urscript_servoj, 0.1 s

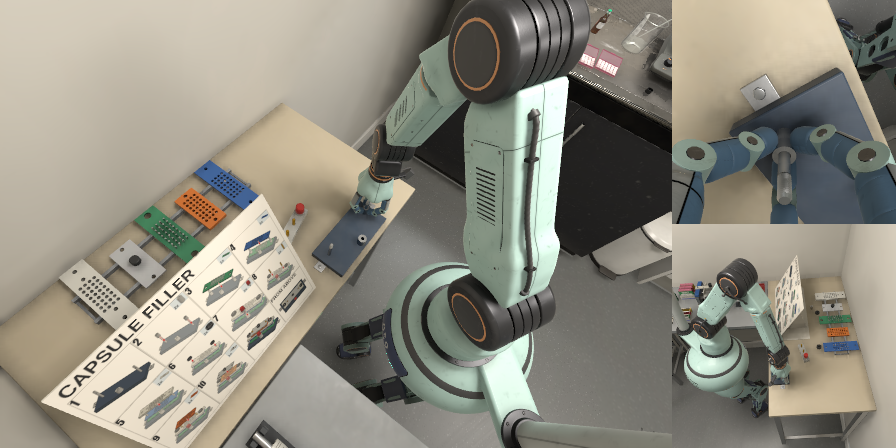R joints 76 28 133 22 19 -171, 74 -343 39, 2 1 -100, 28 96 1, 12, tips 0 -14 147, 12 7 147, -12 7 147. Torso joints 303. Base. Camera 335 93 812, -19 -45 -87, -98 17 13
servoj([1.3281, 0.4838, 2.3293, 0.3819, 0.3305, -2.9758])
rq_move(234)
set_thumb([0.000, -0.014, 0.147])
set_index([0.012, 0.007, 0.147])
set_middle([-0.012, 0.007, 0.147])
set_torso([0.303])
set_base([0.000, 0.000, 0.0000])

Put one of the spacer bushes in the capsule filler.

servoj([1.3296, 0.4738, 2.3331, 0.3755, 0.3363, -2.9702])
rq_move(224)
set_thumb([0.000, -0.018, 0.146])
set_index([0.015, 0.009, 0.146])
set_middle([-0.015, 0.009, 0.146])
